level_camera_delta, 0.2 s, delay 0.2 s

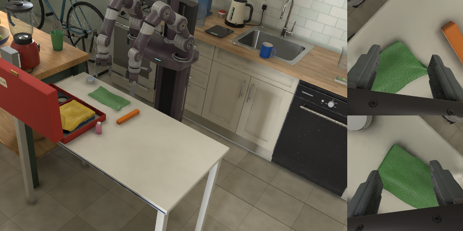R -291 1137 1958, 0 100 1, 97 -1 23, 69. L -100 1137 1821, -1 100 -1, 5 -1 -100, 69. Base. Camera 2048, 7 58 81, 99 -12 0

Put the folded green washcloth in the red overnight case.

R500500500500500500500 L500500500 B494505413
